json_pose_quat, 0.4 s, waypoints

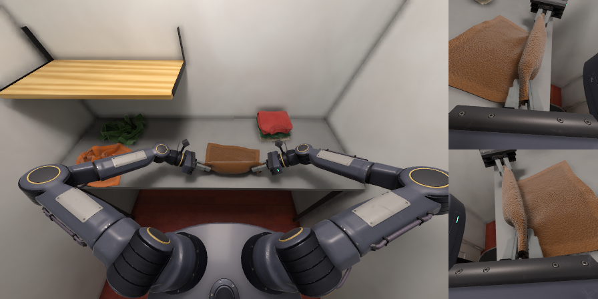R 419 -146 846, 1 86 -51, 94 -18 -28, 13. L 421 79 847, -1 -86 -51, -94 -16 28, 11. Base. Head 0 52. Camera 48 0 1468, 61 0 -79, 0 -100 0
{"right": {"position": [0.419, -0.146, 0.846], "rotation": [0.400, -0.712, -0.500, -0.287], "gripper": 0.013}, "left": {"position": [0.421, 0.079, 0.847], "rotation": [0.404, 0.707, -0.505, 0.285], "gripper": 0.011}, "base": [0.000, 0.000, 0.000], "head": [0.000, 0.908]}

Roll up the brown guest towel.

{"right": {"position": [0.419, -0.148, 0.852], "rotation": [0.475, -0.790, -0.329, -0.204], "gripper": 0.007}, "left": {"position": [0.425, 0.080, 0.852], "rotation": [0.479, 0.785, -0.337, 0.200], "gripper": 0.006}, "base": [0.000, -0.001, 0.000], "head": [0.002, 0.906]}
